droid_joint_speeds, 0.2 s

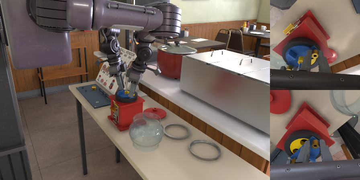R joints 84 14 -105 85 -67 8 25, 429 24 179, -17 17 -97, -68 -73 -1, 23. L joints 84 46 -108 115 -57 -19 111, 425 121 178, 18 -17 -97, 68 73 0, 15. Torso joints 878. Base. Camera -65 -845 618, 47 79 -39, 86 -50 1

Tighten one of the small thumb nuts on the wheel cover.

[0.00, 0.00, 0.00, 0.01, 0.00, 0.00, 0.00, 1.00, 0.00, 0.00, 0.00, 0.00, 0.00, 0.00, 0.00, 1.00, 0.000, 0.000, 0.000, 0.00]
